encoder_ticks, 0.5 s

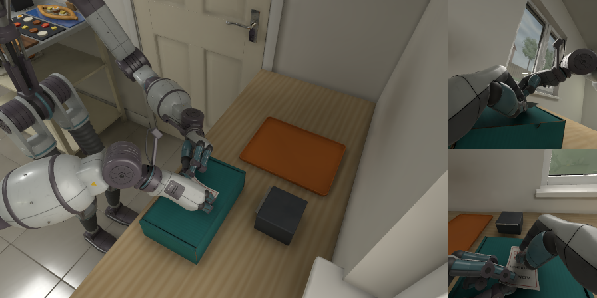R joints 36 37 -41 107 30 -58 70, 685 -81 104, 9 53 -84, 98 -20 -2, 0, tips 24 43 153, 24 74 155, 9 55 93. L joints 16 20 -27 95 -56 24 124, 618 -54 114, 20 -93 -32, -76 6 -65, 0, tips 22 -50 152, 25 -65 154, 9 -56 78. Torso joints 562. Base. Camera 919 -467 783, -28 61 -74, 89 45 3
2454,2464,1583,3266,2385,1388,2841,0,24,43,153,24,74,155,9,55,93,2228,2273,1737,3131,1413,2325,3455,0,22,-50,152,25,-65,154,9,-56,78,562,0,0,2048

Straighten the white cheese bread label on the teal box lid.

2454,2463,1582,3265,2384,1387,2840,14,17,32,154,23,80,155,9,55,93,2235,2276,1734,3134,1412,2322,3460,0,22,-49,152,25,-66,154,9,-56,78,561,0,0,2048
